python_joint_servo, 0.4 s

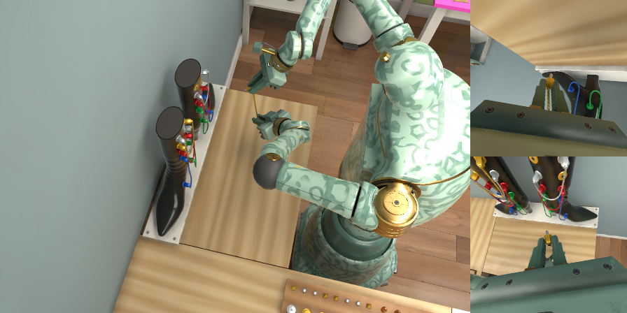R joints 129 44 -115 129 92 -70 91, 473 -130 320, 54 20 -82, 34 -94 0, 14. L joints 90 -8 -125 96 32 -71 -49, 450 -159 109, 67 -48 -57, 58 82 0, 12. Torso joints 340. Base. Camera 348 730 1459, 9 -47 -88, -97 -22 2
right.servo_j([2.243, 0.768, -2.001, 2.256, 1.606, -1.228, 1.593])
right.gripper.move(0.014)
left.servo_j([1.574, -0.136, -2.177, 1.683, 0.563, -1.243, -0.859])
left.gripper.move(0.012)
torso.move(0.340)
base.move(0.000, 0.000, 0.000)

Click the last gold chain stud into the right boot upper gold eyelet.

right.servo_j([2.236, 0.773, -2.001, 2.240, 1.605, -1.221, 1.570])
right.gripper.move(0.000)
left.servo_j([1.568, -0.097, -2.129, 1.705, 0.589, -1.248, -0.808])
left.gripper.move(0.000)
